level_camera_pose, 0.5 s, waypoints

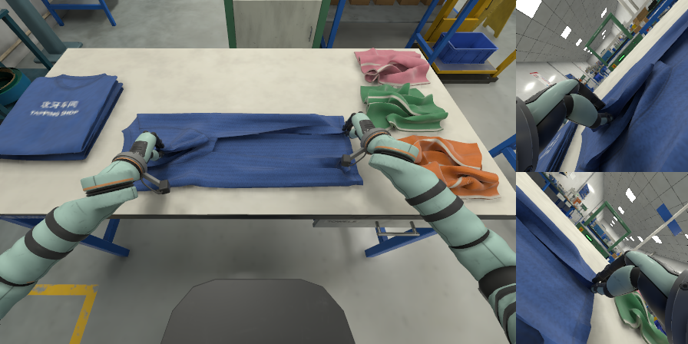R 259 473 424, -3 87 50, -4 -50 87, 0, tips 12 31 105, 18 43 106, 3 41 105. L -256 457 343, 0 87 49, 0 49 -87, 0, tips 11 -29 105, 14 -42 105, 2 -41 106. Base. Head 0 49. Camera 1302, 0 86 51, 100 0 0
R565618356497587550496450587000t500500500i500500500m500500500 L436614336500587549500549413000t500500500i500500500m500500500 B500500500 E500500

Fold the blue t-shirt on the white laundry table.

R565619353t504532483i497478488m501490494 L436616330500588547500547412000t502483494i502512495m501505497
